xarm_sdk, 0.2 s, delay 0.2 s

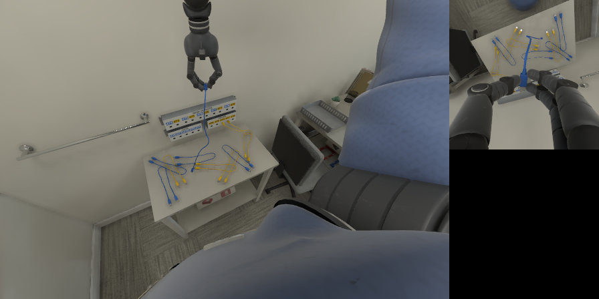R 680 -237 606, 9 -2 -100, 39 92 1, 9, tips 0 -17 176, 15 15 178, -15 14 178. Base. Head -27 51. Camera 124 -44 910, 56 -28 -78, -45 -89 0
arm.set_servo_cartesian([680.2, -237.2, 606.1, 179.3, 5.3, 157.0])
arm.set_gripper_position(52)
arm.move_thumb(0.0, -17.4, 175.8)
arm.move_index(15.2, 14.7, 177.5)
arm.move_middle(-15.2, 14.2, 177.8)
base.move(0.0, 0.0, 0.0)
head.move(-26.9, 51.0)

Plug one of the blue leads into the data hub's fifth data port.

arm.set_servo_cartesian([679.1, -235.9, 606.8, 179.9, 5.2, 157.1])
arm.set_gripper_position(0)
arm.move_thumb(0.0, -6.4, 171.8)
arm.move_index(15.2, 4.7, 173.5)
arm.move_middle(-15.2, 7.1, 174.7)
base.move(0.0, -0.1, 0.0)
